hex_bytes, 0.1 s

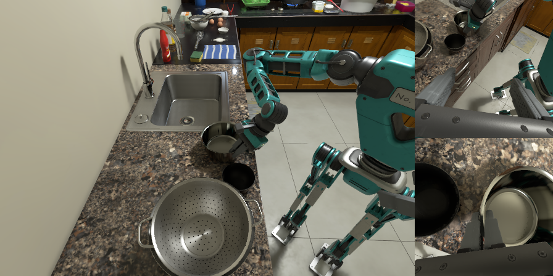R 82 581 499, -51 86 0, -52 -30 80, 10. L 359 359 210, -36 63 69, 90 4 43, 94. Camera 639, -2 71 70, 100 3 0

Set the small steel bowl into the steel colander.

83F825786800800800FFF800800800800800800000
